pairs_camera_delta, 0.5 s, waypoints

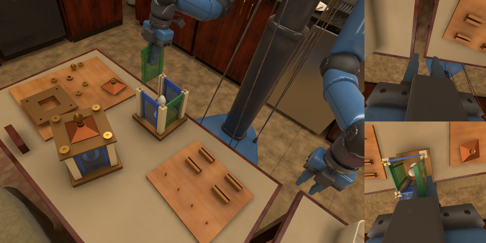R -106 -214 791, -27 72 64, -74 -58 34, 7. L 346 175 625, -13 62 77, -76 -57 33, 28. Base. Camera 765, 13 -62 -77

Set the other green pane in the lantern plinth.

R: position x=-2 y=+7 z=+9 rotation rx=-0.1 ry=+0.1 rz=+0.1 grip=-7 | L: position x=+0 y=+0 z=+0 rotation rx=-0.2 ry=-0.2 rz=+0.0 | base forward=+0 left=+0 turn_left=+0.0
